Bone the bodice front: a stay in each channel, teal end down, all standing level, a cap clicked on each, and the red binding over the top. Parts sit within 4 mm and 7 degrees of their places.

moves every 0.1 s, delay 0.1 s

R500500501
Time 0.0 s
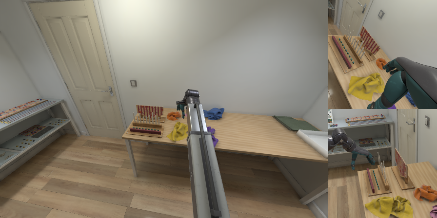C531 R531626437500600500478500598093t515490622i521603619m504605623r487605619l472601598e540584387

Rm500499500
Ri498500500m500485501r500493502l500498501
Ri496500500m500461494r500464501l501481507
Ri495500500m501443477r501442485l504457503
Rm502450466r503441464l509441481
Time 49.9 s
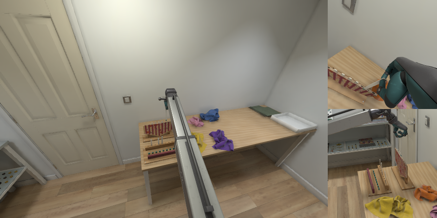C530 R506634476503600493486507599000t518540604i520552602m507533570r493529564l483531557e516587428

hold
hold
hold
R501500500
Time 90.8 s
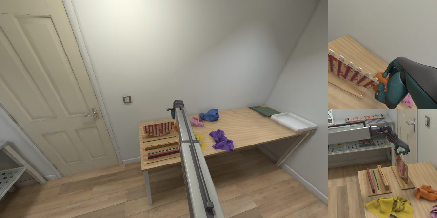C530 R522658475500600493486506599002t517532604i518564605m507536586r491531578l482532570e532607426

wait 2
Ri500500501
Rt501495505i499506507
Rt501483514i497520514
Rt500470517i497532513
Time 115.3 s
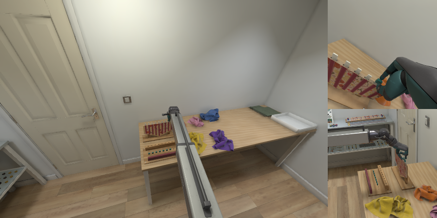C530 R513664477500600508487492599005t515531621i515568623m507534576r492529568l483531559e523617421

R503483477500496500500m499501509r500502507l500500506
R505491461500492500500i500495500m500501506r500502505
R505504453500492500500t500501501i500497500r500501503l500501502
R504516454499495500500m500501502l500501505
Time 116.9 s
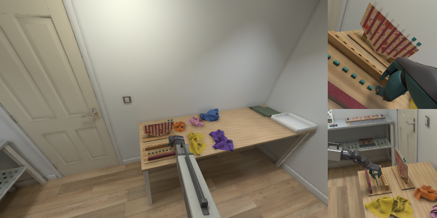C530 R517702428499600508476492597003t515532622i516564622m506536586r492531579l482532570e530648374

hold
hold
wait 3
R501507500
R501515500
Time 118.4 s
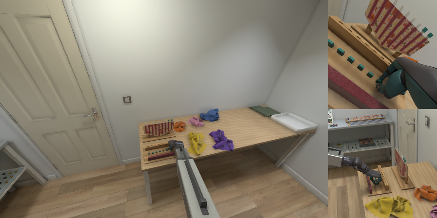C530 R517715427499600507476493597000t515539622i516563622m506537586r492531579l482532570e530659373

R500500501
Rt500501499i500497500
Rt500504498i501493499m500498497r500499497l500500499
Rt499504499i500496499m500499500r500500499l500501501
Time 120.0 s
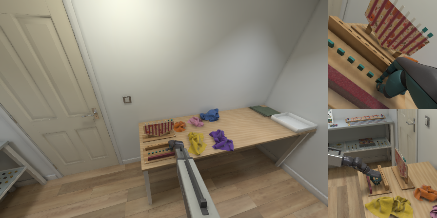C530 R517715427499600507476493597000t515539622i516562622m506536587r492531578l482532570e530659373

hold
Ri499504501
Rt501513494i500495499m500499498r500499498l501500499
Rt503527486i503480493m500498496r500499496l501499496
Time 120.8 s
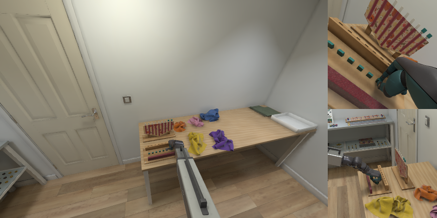C530 R517711427499600507476493597000t516544621i516560622m506536584r492530573l483531564e530656373

R500460506t502519491i503483494m500498496r500499496l501499496
R498455512t501518491i502485495r500499496l500499496
R496456519t501517492i502486496m500498496r500499496
R494458526t501516493i502487496m501499496r500499496l500500498
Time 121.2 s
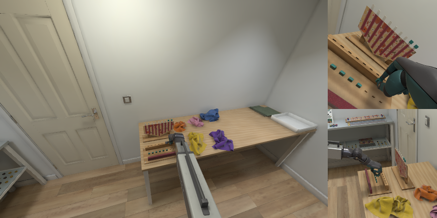C530 R516692432499600507476493597000t516544621i516560622m506536582r492529569l483530559e529640377

R493461530t501515493m501499496r500500496l500501498
R493462533i502488497m500499496r500500496
R493463533t501515494m500499496
R492463533i502489497m500499496r500500497
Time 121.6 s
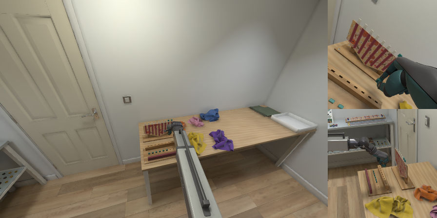C530 R513675445499600507476493597000t516543621i516560622m506536579r492528565l483531557e526626391

R492463533t501514494m500499496
R493465534m500499496r500501498
R492468536m500499496
R491476539m501499496
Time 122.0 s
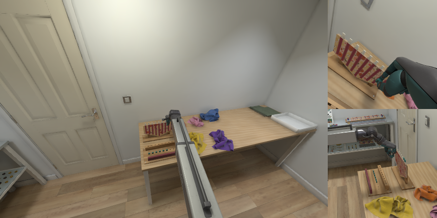C530 R509659461499600507476493597000t515543622i517560622m506535575r492529564l483531557e523612406

R490488542
R492501535
R495511521m500499498
R498512509
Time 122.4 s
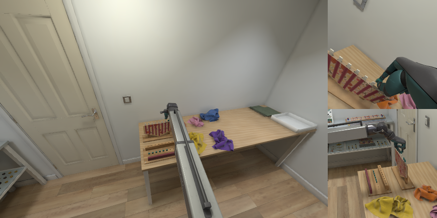C530 R505659475499600507476493597000t515543622i517560622m507534572r492529564l483531557e520611421

R500506503
hold
hold
hold
hold
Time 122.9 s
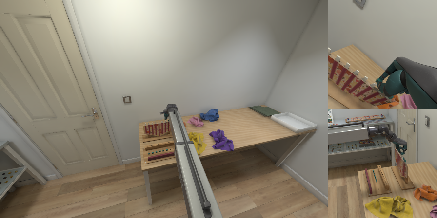C530 R505660476499600507476493597000t515543622i517560622m507534571r492529564l483531557e519613421

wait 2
R500504500500501500500
R500509499500502500500
R500510500
R500509500t503514493i501490497m500499498
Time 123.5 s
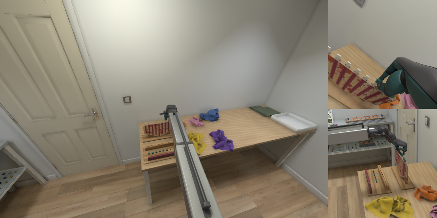C530 R505663475499600507478493597000t515543622i517560622m507534571r492529564l483531557e519615421

hold
hold
hold
hold
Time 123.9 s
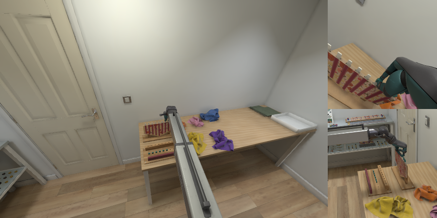C530 R505664475499600507478493597000t516543621i516560622m507533570r492529564l483531557e519617420

R501505501t502518492i502486496m500499500
R501509501t505528484i505474490m500500501l501500502
R500510500t506534479i507468485l501500501
R500510500t506536478i507465483m500500499
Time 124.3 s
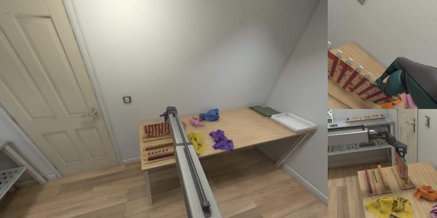C530 R505667475499600508478492597000t516544621i516560622m507533571r492529564l483531557e519619420

R500509501499501500500
hold
R500508501499500500500
hold
R500507501t504527485i505472489
R500503501t501509496i501490497r500500499
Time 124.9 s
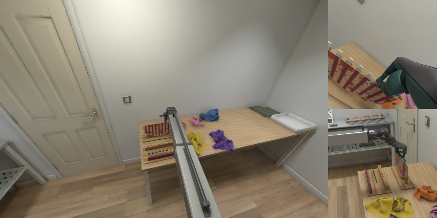C530 R505667476499600508478492597000t516545621i516560622m507533571r492529564l483531557e519619421

R500499500500500500500t500499500i500501500m501500500r500500501l500500501
R500499500m501500500r499500500l499500500
Rm499500500r500500499l500500499
Rt500500499i500499500m499500500r500500499l501500500
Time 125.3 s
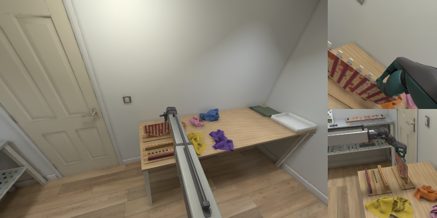C530 R505666475499600508478492597000t515543621i516563622m508533571r492529565l482531557e519618420

Rt500498499i499502500l501500500
Rt500490500i499506501m500500504r500500503l500499504
R501498500t500484501i499509501m500501505l500500505
R501489498m500502510r499501509l500501509
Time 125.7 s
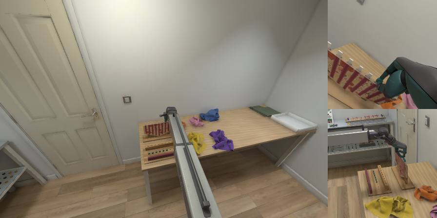C530 R505666475499600508478492597000t515537621i515567623m507533573r493529566l483530558e519618420

R501480493t499498501i500497500m500501507l500501508
R503482477499499500500t500503500i501494499m500502505r499501504l500500503
R505492461499498500500i501494499m500501503r500501503l500501502
R505505454500498500500t500501500i500497500m500501503r500501503l500501502
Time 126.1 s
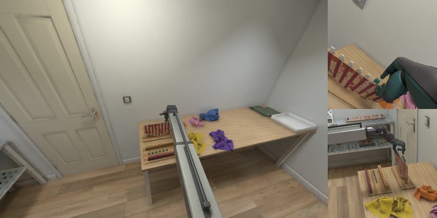C530 R506660468499600507477493597004t515531622i515566623m507536582r492530574l482531566e520613411

R504517455
R502528460499499500500m500500504r500501502l500501504
R502535464
R502537466l500500502
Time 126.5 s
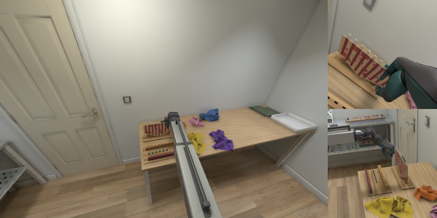C530 R507668449499600507476493597003t515531622i515564622m507536586r492531577l482532569e522622392

R502537466l500500501
R502537466
R502537468
R502539473
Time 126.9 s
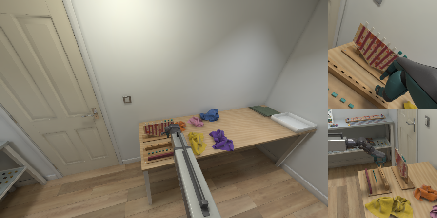C530 R508685433499600507475493597003t515531622i515564622m507536587r492532578l482532570e523636377

R501539480
R500532489
R500523496
R501512499
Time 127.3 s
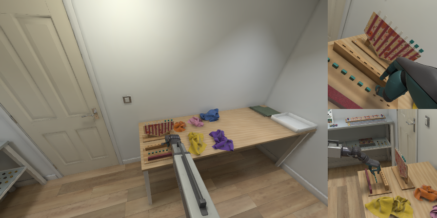C530 R508699426499600507475493597003t515531622i515564622m507536587r492532578l482532570e523645372

hold
hold
R500500501
hold
hold
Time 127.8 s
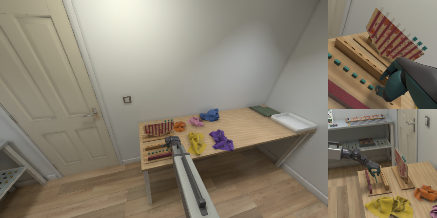C530 R508702425499600507475493597003t515531622i515564622m507536587r492532578l482532570e523648372

hold
R501508501
R501516501
R500522502
R500524502t500502500i500498500
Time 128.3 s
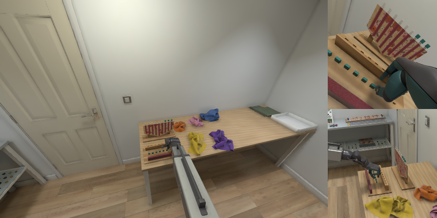C530 R508708426499600507475493597003t515531622i515564622m507536587r492532578l482532570e523653373

R500521501t500505500i501495499
R501515500t500505500
R501507499t500505500
R501502498t500504500i500503501
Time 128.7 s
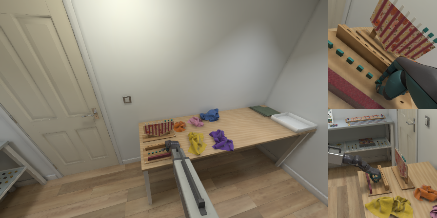C530 R509715426499600507475493597000t515536622i516559622m507536587r492532578l482532570e523658373

Rt500504500i499505501
Rt499505500i499503501
Rt500505500i500498500
Rt500505499i501496499
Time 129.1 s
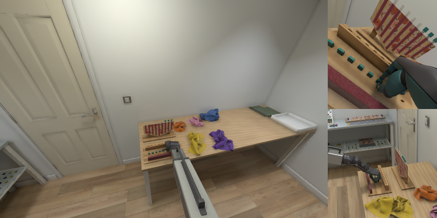C530 R509715425499600507475493597000t515539623i516563622m507537588r492532578l482532570e523659372

Ri501495499m500500499
hold
Rt501511496i500499500
Rt502524488i502485495m500498496r500499496l501499497
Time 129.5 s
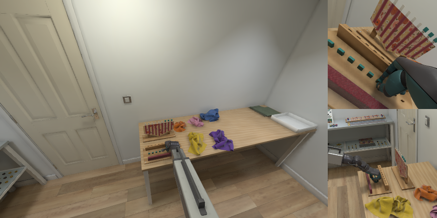C530 R509715425499600507475493597000t516541623i516560622m506537587r492532578l482532570e523659372

Rt504534479i505471487
Rt504534478i506468485m500498496r500499496l502499496
Rt505535478i507467484m500498496r500499496l502500496
Rm500498496r500499496l502500496
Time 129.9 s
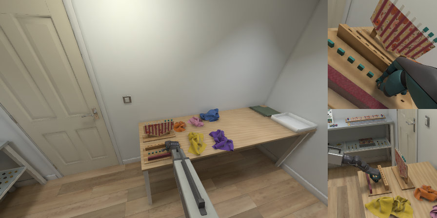C530 R509715425499600507475493597000t516543621i517559622m506537585r492531574l483531566e523659372

Rt504534479i506468485m500498496r500499496l501499496
R500492500t503529484i505474489m500498496r500499496l500499496
R500481500t503525487i504479492m500498496r500499496l500499496
R500468503t502522490i503482494m501499496r500499496
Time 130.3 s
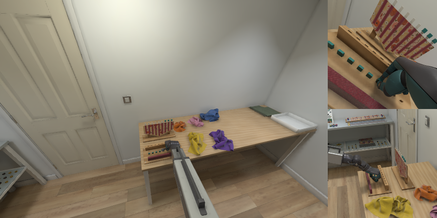C530 R509711425499600507475493597000t516543622i516559622m506536582r492529569l483530560e523655372

R500458507t502519491i503484495m501499496r500499496l500501498
R498455513t501518492i502485495m500499496r500500496
R495457520t501516493i502486496m500499496l500501499
R494459527m500499496r500500497
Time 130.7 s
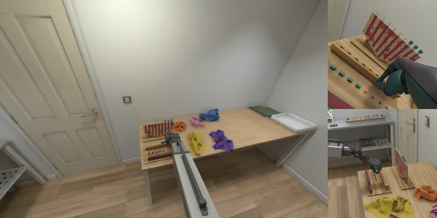C530 R508694429499600507475493597000t516544622i516560622m506536580r492528566l483531557e523643374

R493461532t501515493m500499496
R493463533t501514494m500499496
R493462533501500500500m501499496
R492462532t501513494
